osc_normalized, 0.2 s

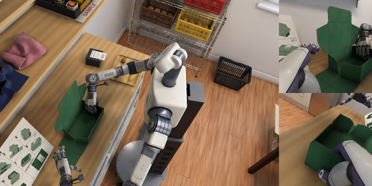R 427 -85 872, -30 16 -94, 9 99 14, 2, tips 19 41 122, 20 59 125, 4 56 124, -12 54 121, -28 57 108. L 494 305 953, -19 -75 -64, -70 56 -45, 96, tips 15 37 106, 21 -129 107, 4 -131 108, -12 -131 104, -31 -125 83. Base. Camera 275 860 2366, -7 -61 -79, -98 -9 15

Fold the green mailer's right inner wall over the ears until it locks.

[0.001, 0.000, -0.031, 0.001, 0.054, -0.007, 1.00, -0.008, -0.008, 0.010, 0.000, 0.000, 0.000, 0.000, 0.000, 0.000, 0.000, 0.000, 0.000, 0.000, 0.000, 0.000, 0.000, 0.000, 0.000, 0.000, 0.000, 0.000, -1.00, 0.000, 0.000, 0.000, 0.000, 0.000, 0.000, 0.000, 0.000, 0.000, 0.000, 0.000, 0.000, 0.000, 0.000, 0.000, 0.000, 0.000, 0.000]
